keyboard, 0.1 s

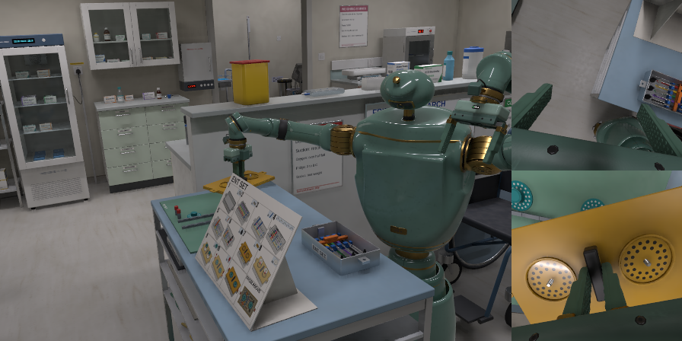R -89 520 1634, -1 100 0, 68 1 74, 16. L 481 290 1016, -39 90 -22, -50 -1 87, 110. Base. Camera 679, -1 29 96, 100 5 0

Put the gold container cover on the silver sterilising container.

R> d14 r2 s15 q3 x16
